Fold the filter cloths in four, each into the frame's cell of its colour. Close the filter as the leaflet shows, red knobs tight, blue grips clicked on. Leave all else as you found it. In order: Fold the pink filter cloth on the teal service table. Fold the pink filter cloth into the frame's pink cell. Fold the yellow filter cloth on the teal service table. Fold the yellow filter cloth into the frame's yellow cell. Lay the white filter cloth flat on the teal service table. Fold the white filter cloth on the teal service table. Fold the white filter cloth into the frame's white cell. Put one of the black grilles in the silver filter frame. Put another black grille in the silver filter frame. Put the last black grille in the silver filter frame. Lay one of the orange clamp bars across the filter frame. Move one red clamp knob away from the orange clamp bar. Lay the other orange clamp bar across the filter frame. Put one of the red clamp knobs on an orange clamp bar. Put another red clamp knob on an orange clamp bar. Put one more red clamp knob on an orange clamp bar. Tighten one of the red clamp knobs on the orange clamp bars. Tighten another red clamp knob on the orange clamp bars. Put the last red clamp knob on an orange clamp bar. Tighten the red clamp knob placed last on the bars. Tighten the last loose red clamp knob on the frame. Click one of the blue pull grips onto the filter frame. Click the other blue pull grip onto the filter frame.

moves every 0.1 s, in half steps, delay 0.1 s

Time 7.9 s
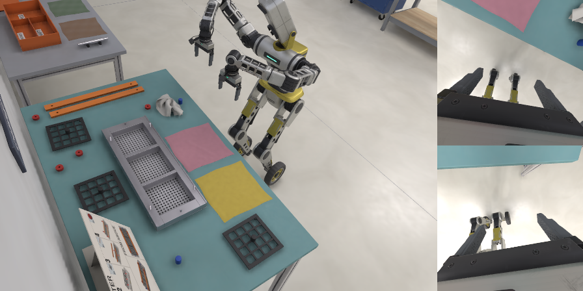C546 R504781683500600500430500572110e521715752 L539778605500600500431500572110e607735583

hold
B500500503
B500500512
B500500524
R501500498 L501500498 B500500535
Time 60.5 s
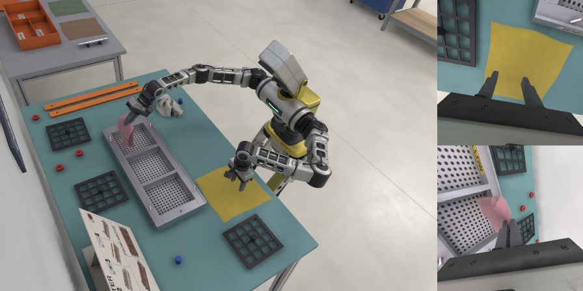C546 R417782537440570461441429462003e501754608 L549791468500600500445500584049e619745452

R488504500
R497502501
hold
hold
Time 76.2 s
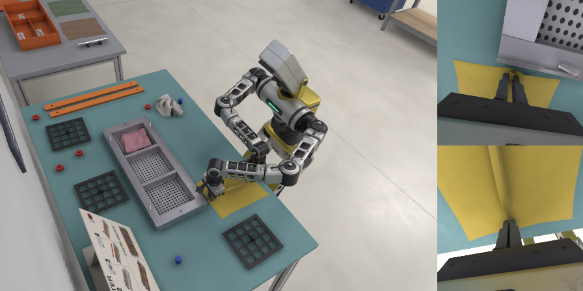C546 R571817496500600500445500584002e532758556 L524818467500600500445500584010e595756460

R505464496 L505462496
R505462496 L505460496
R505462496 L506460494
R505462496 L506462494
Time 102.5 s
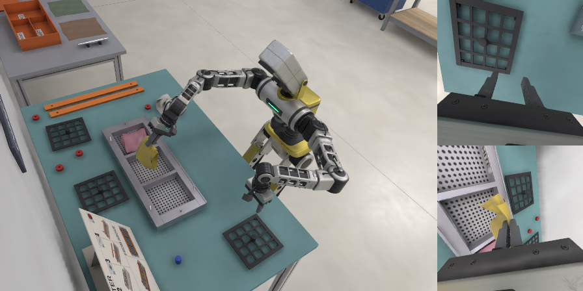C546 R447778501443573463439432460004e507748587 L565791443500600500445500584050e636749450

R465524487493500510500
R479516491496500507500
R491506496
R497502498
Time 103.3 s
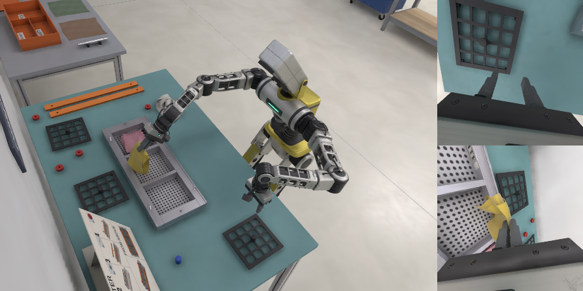C546 R441782499439568460443427463004e508751584 L565791443500600500445500584050e636749450

hold
hold
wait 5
R503500502 B502500500
R507500504 B504500500
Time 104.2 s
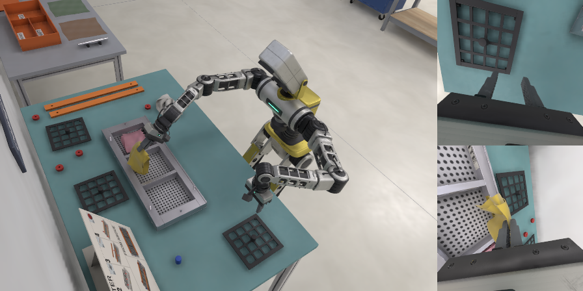C546 R441782499439568460443427463004e507751585 L565791443500600500445500584050e636749450

R508502505 B506500500
R511502509 B507500500
R517500511 B509500500
R518498512 B511500500
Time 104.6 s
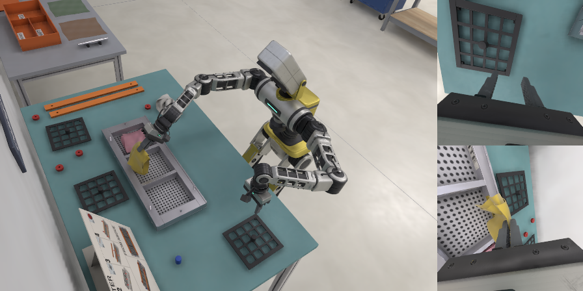C546 R441783499439568460443427463004e503751587 L563791441500600500445500584050e634749448

R520500513 B513500500
R522502514 B514500500
R524500515 B514500500
R525500516e493490529 B515500500
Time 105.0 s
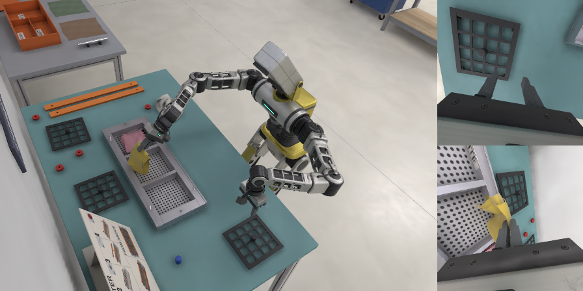C546 R441783499439568460443427463004e496751590 L558791438500600500445500584050e629749445

R527500517 B516500500
R527500517 B516500500
R524500518 B516500500
R525500516 B515500500
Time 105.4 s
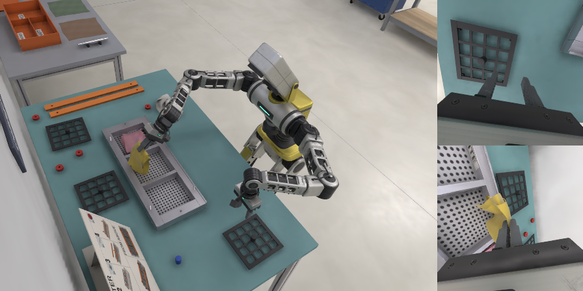C546 R441783499439568460443427463004e489749592 L553791434500600500445500584050e623749441

R525500516 B515500500
R524500515 B514500500
R520500513 B513500500
R518500512 B511500500
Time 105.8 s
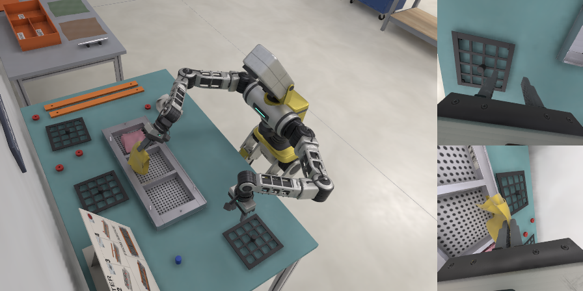C546 R441783499439568460443427463004e483749592 L547791431500600500445500584050e618749438

R517500511 B510500500
R513500509 B508500500
R508500505 B506500500
R507498504 B504500500
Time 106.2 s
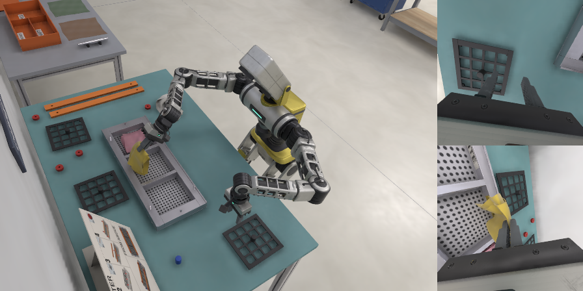C546 R441783499439568460443427463004e479749593 L544791429500600500445500584050e615749436

hold
R502500501
hold
hold
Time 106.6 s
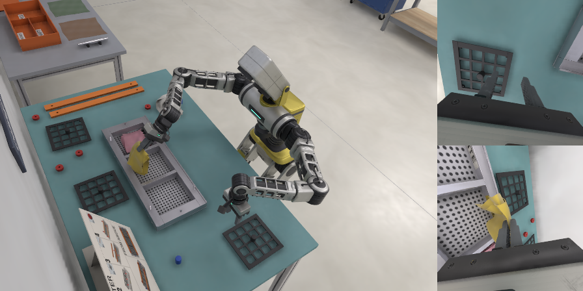C546 R441782499439568460443427463004e479749593 L543791428500600500445500584050e614749435

hold
R500500500
hold
hold
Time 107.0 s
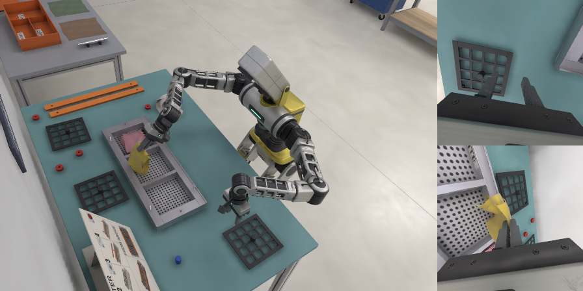C546 R441782499439568460443427463004e479749593 L543791428500600500445500584050e614749435

R498500499503500495500
R498500499508500488500
R498498496512500482500
R498498496514500478500
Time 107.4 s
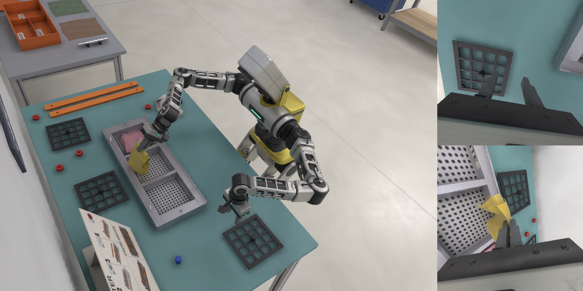C546 R441783499443574463438432460004e480748590 L543791428500600500445500584050e614749435

R499500497514500478500
R499500497516500479500
R499500497517500478500
R499498497515500476500
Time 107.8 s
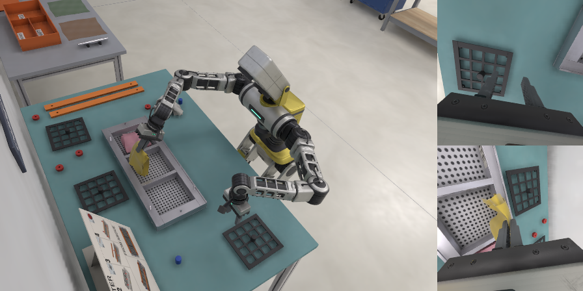C546 R440782498457586472428448453004e482746581 L543791428500600500445500584050e614749435

R497498498514500478500
R497498498514500478500
R499498497511500483500
R501498498508500488500
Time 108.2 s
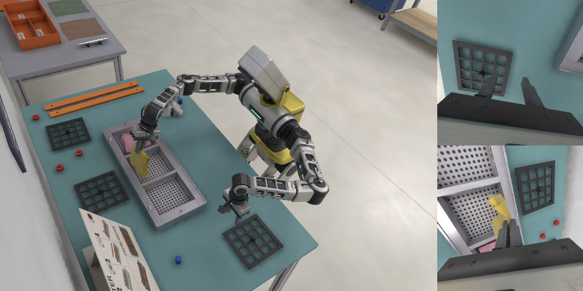C546 R440782498472594482421467449004e487745570 L543791428500600500445500584050e614749435

hold
hold
hold
hold
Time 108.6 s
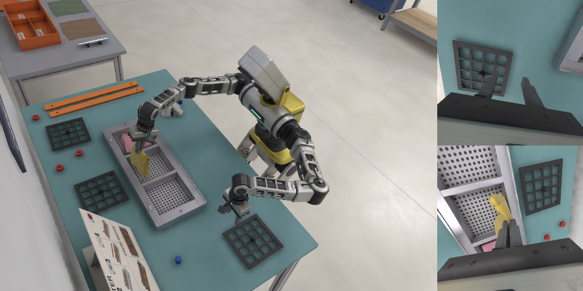C546 R440782497475596484420470448004e488744568 L543791428500600500445500584050e614749435

hold
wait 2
R493494496498500503500
R487488491495500508500
R480484487491500513500
